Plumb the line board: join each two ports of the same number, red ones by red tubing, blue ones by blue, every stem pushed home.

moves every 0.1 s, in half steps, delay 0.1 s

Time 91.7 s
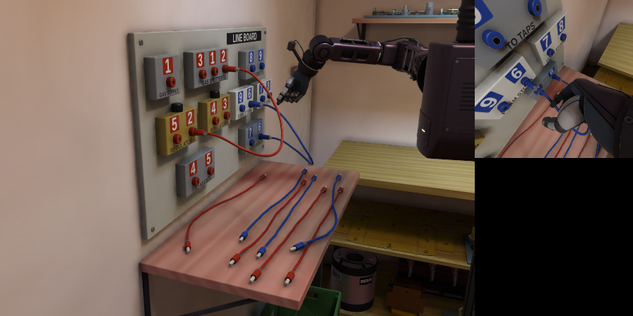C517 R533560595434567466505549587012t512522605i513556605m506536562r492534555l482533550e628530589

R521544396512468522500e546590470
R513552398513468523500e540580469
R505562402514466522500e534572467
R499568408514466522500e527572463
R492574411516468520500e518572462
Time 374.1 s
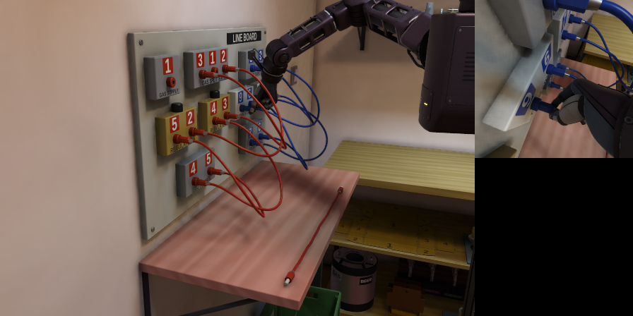C517 R510567592440577481539550577000t506537603i514546606m506538553r492535548l482534543e587490580

hold
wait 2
Rt509522489r500501500l500501500
R503486499t508514493i503482491m500500502r500500501l500500501
R502480501501498503500t507498499i500499498m500499506r500499503l500499503
R502480501502498504500t506487502i498510500m500499507r500499507l501499506
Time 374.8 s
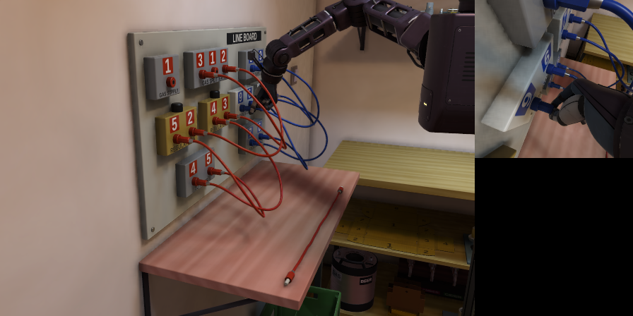C517 R510567592440577480539550577000t506536603i514545605m506537554r492535548l482534543e587490580

Rt508485502i499512500m500499504l500499504
Rt509486502i499510500m500500502
Rt504493500i500505499m500500502r500500502l500500501
Rt500499500i500501500l500500501
R502498497i500498500
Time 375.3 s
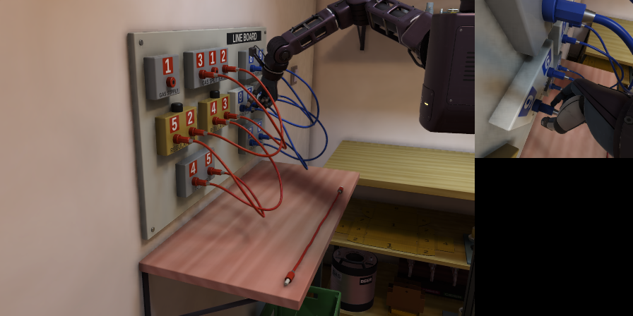C517 R510564593439576481538550578015t514520605i513559605m506536561r492534555l482533548e588490581

R509488501m500500501l500500501
R519474503502496497500l501500501
R537462491510486492500
R550452471517474485500
R555450443523466479500
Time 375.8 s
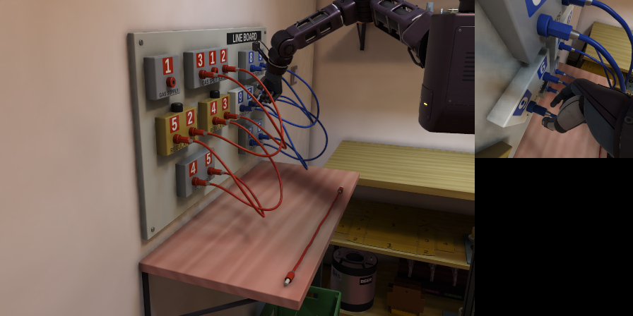C517 R515559592443580480534545583012t513522605i513557605m506536562r492534555l482533550e593488582

R555452421525462476500
R559458412528458476500
R565470416528458473500
R580494445526460472500e523456479
R592518477525460473500e537472491
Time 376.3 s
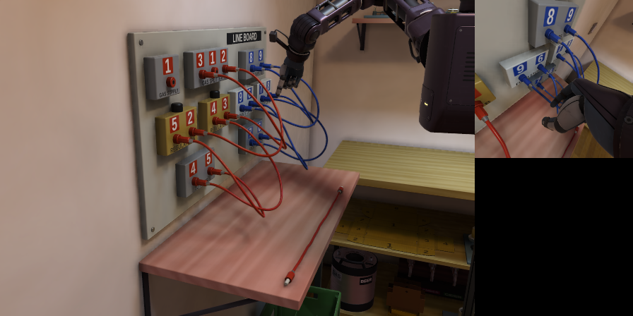C517 R531550574468593485509519598012t513522605i513557605m506536562r492534555l482533550e600477579

R595538505524460475500e542486499
R592550525522462474500e537494503
R586556538523462472500e533504508
R578558542522462474500e534516513
R576560545522462474500
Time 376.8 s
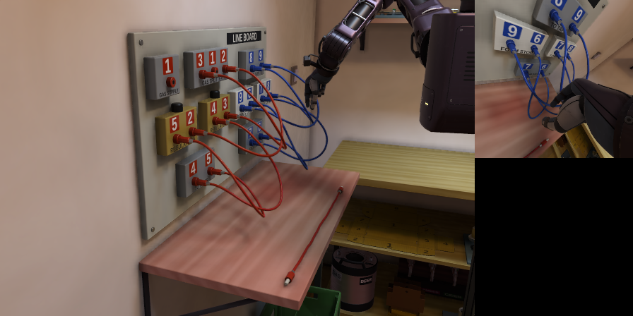C517 R555561579493600499476500597012t513522605i513557605m506536562r492534555l482533550e610473578

R574562544522464474500
R572566543521464476500
R571572542521464476500e505536518
R567578537520466477500
R562582529520466477500
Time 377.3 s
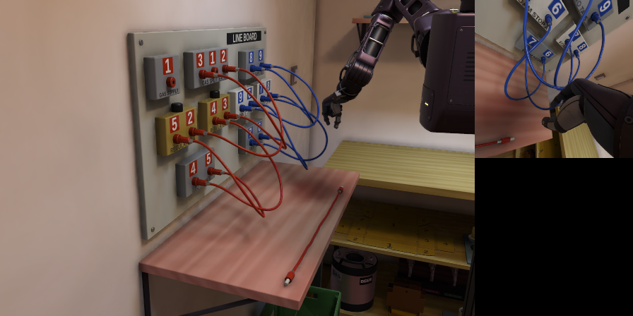C517 R575579591512598518444492583012t513522605i513557605m506536562r492534555l482533550e616480583

R554590519518466476500
R545598508517466478500
R528606494516466479500
R514610486516466479500
R506606484517468482500
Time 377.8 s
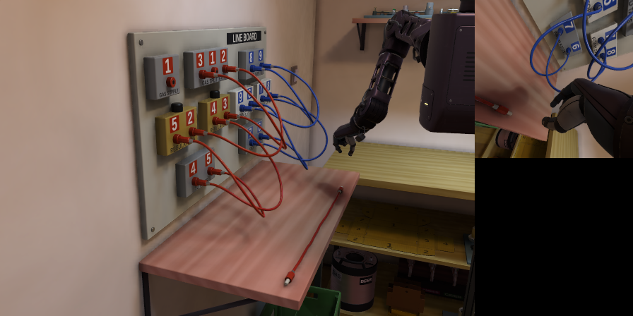C517 R587604595522590538420494560012t513522605i513557605m506536562r492534555l482533550e622505590

R498598484515472484500
R490582486512476486500
R483562489507482490500
R486534493503490495500
R491512496501496498500
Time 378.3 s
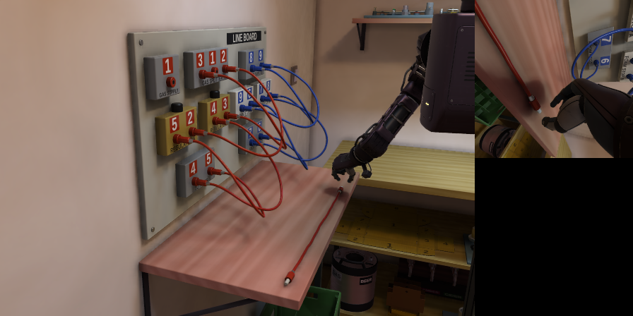C517 R586625593524582552409500542012t513522605i513557605m506536562r492534555l482533550e639539582

R497500498
hold
R498500496
R491512492496498502500
R487524487493494503500
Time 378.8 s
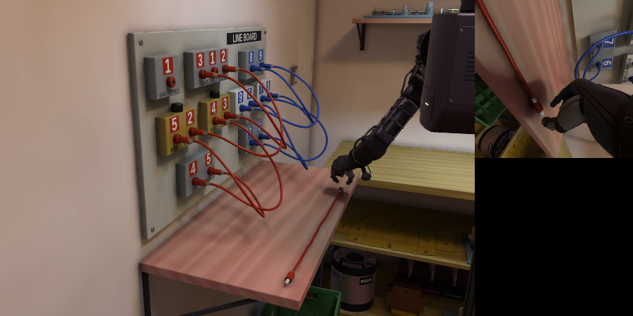C517 R585626592524582552409500541012t513522605i513557605m506536562r492534555l482533550e640541582

R489528488
R493526493497498501500
R495516497499498502500
hold
hold
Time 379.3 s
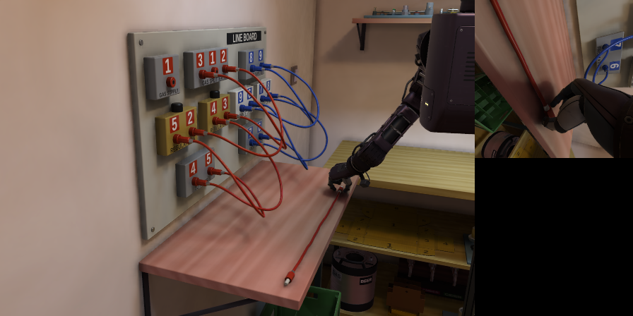C517 R583632591521584550408500538012t513522605i513557605m506536562r492534555l482533550e640547579

hold
hold
hold
R499498502
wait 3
Rt499505500i500495500
R498502499
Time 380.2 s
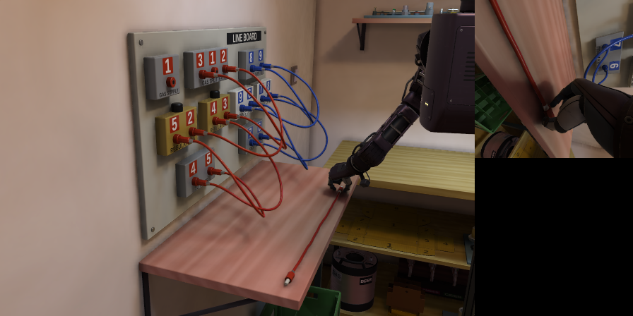C517 R583632591520584550408500538012t513522605i513557605m506536562r492534555l482533550e640546579

Rt500505500i501495500
Rt500505500i500494500
Rt500505500
Rt501504499i501496499
Rt501512495i502488495m500500499r500500498l500500499
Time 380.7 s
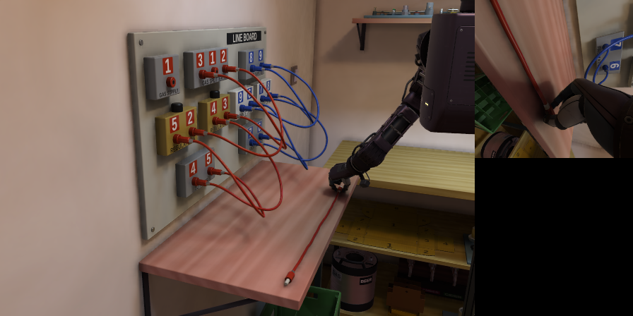C517 R583632591520584550408500538004t512527605i513551606m506536562r492534555l482533550e640546579

R499500497t503520492i504481491m500500497l500500498
Rt503523490i504479490r500500497
Ri503478490m500500497l501500498
Rt504524490i500477489m500500497r500500498l501500498
Rt506524489r500500498
